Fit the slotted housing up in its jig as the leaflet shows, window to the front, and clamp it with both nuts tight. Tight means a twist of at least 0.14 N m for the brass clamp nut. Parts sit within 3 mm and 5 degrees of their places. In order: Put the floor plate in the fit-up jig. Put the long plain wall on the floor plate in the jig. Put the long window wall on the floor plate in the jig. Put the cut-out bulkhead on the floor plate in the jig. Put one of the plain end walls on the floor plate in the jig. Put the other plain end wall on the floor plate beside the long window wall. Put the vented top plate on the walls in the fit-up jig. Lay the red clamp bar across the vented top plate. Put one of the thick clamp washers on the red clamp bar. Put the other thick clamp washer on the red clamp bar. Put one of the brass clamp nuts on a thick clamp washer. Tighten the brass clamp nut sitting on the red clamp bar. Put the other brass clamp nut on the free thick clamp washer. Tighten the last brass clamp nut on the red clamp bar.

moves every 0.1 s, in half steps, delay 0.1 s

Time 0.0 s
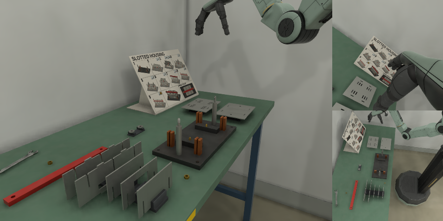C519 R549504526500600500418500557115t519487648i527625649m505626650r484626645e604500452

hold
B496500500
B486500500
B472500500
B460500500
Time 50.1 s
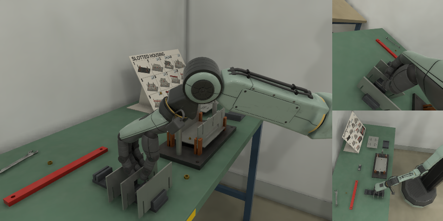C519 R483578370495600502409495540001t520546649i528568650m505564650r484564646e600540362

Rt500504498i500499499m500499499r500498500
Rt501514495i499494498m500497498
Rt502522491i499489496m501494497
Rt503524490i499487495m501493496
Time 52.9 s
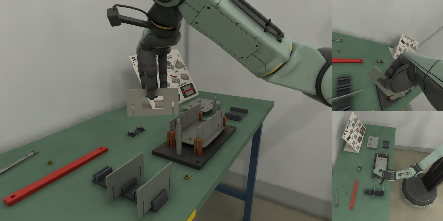C519 R493535399499600506479494598000t520549648i526567649m506563649r484560645e580522365

B478501444
R503498500 B478501443
B480501446
B482501452
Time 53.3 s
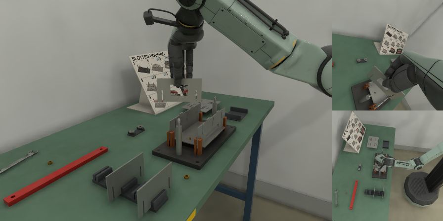C519 R515535430500600506498494600000t520549648i526567649m506563649r484560645e591522378

B486501462
R497500497 B490500474
B495500488
R496500496
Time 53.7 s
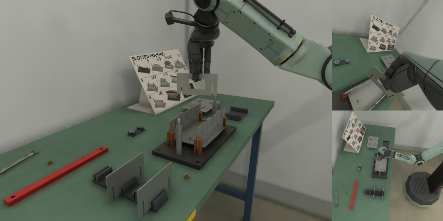C519 R523535439500600505504495600000t520549648i526567649m506563649r484560645e598522384

hold
hold
hold
hold
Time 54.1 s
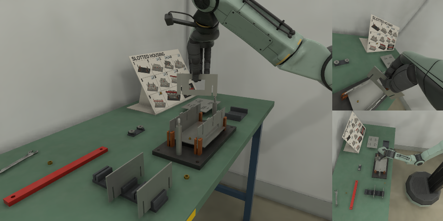C519 R522535439500600506504494600000t520549648i526567649m506563649r484560645e597522384

hold
hold
hold
hold
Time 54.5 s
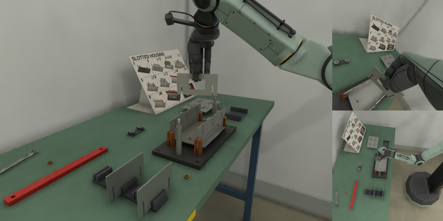C519 R522535439500600506504494600000t520549648i526567649m506563649r484560645e597522384

R506514508500514500500
R510532516500530500500
R513546521500540500500
R513552524500542500500
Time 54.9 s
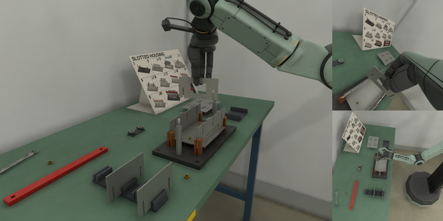C519 R524542442501600505523494597000t520549648i526567649m506563649r484560645e596520385

R510550518500534500500
R508540511500522500500
R504522504500510500500
hold
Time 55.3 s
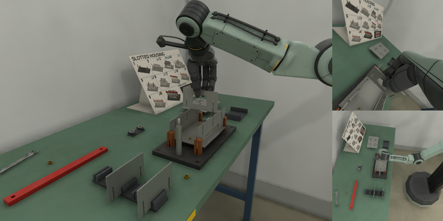C519 R526551445502600505541495591000t520549648i526567649m506563649r484560645e595518387

hold
hold
R501504499501496501500
R501508499501492501500
R501506499
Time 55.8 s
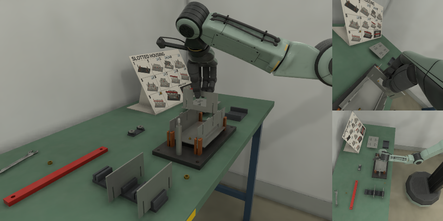C519 R526552444502600505539494592000t520549648i526567649m506563649r484560645e596520386

R501504499
R500516500
R500530500
R500538500
